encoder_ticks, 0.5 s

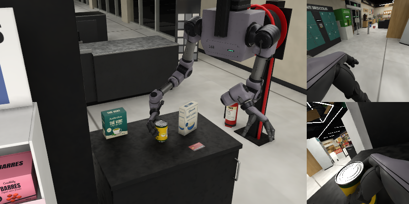R joints -17 20 90 99 -41 -26, 365 -195 64, 11 86 -49, 99 -8 8, 66, tips 19 -4 124, 23 77 129, 5 76 130, -13 76 127, -31 64 111. L joints -14 -10 123 -54 -94 110, 327 372 250, 45 20 -87, 42 -91 1, 96, tips 15 12 123, 26 -105 124, 5 -106 125, -16 -106 122, -40 -102 103. Torso joints 763. Base. Camera 1439 813 940, -64 -64 -42, -70 71 -1
1851,2274,3072,3169,1584,1754,66,19,-4,124,23,77,129,5,76,130,-13,76,127,-31,64,111,1892,1934,3451,1430,984,3302,96,15,12,123,26,-105,124,5,-106,125,-16,-106,122,-40,-102,103,763,0,0,2048

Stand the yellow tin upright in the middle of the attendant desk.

1849,2276,3075,3170,1584,1757,73,19,-8,124,23,82,128,5,81,129,-13,80,126,-33,67,111,1893,1934,3452,1430,983,3301,96,15,12,123,26,-105,124,5,-106,125,-16,-106,122,-40,-102,103,762,0,0,2048
